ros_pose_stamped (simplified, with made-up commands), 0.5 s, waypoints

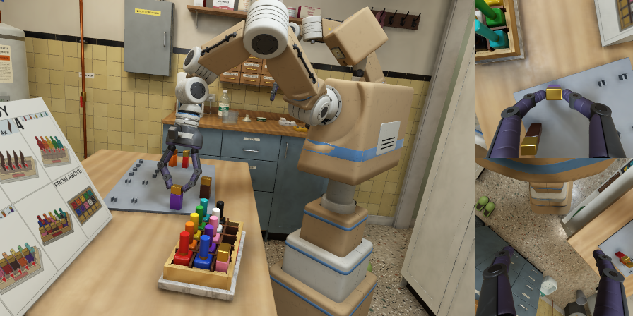R 279 50 1140, 0 0 -100, 0 100 0, 126, tips 0 -74 146, 0 74 147. L 164 625 933, -14 22 -97, 85 53 0, 24, tips 0 21 146, 0 -20 147. Base. Camera -418 1071 1223, 64 -72 -27, -73 -68 10
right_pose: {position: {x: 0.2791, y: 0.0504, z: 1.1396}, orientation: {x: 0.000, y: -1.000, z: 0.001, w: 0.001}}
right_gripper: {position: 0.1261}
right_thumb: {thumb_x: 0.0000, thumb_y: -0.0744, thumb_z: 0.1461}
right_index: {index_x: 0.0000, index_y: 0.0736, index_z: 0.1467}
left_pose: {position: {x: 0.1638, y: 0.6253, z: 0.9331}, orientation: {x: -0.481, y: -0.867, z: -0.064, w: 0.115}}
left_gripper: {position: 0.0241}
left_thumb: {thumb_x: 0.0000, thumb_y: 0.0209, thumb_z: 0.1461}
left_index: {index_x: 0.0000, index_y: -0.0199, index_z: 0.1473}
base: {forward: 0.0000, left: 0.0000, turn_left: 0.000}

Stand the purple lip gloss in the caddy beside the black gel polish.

right_pose: {position: {x: 0.2791, y: 0.0502, z: 1.1397}, orientation: {x: 0.000, y: -1.000, z: 0.001, w: 0.001}}
left_pose: {position: {x: 0.1310, y: 0.6248, z: 0.9798}, orientation: {x: -0.356, y: -0.925, z: -0.047, w: 0.123}}
left_gripper: {position: 0.0067}
left_thumb: {thumb_x: 0.0000, thumb_y: 0.0033, thumb_z: 0.1388}
left_index: {index_x: 0.0000, index_y: 0.0043, index_z: 0.1366}
